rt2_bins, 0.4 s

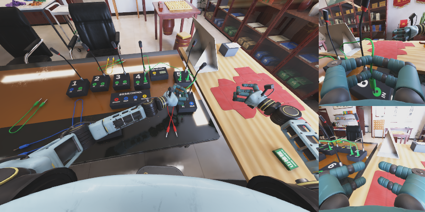R 547 -405 159, 87 46 -16, 47 -88 0, 23, tips 19 -20 110, 19 20 109, -19 20 109, -19 -20 109. L 519 -129 148, 54 -84 -4, -84 -54 -9, 0, tips 19 6 109, 19 -6 109, -19 -9 110, -19 7 109. Base. Head 2 56. Camera 124 1 581, 56 2 -83, 3 -100 0

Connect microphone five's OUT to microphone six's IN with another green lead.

0 128 128 128 128 128 128 201 128 128 128 128 128 128 128 128 128 128 128 128 126 121 122 128 128 128 255 128 128 128 128 128 128 128 128 128 128 128 128 128 128 128 128 128
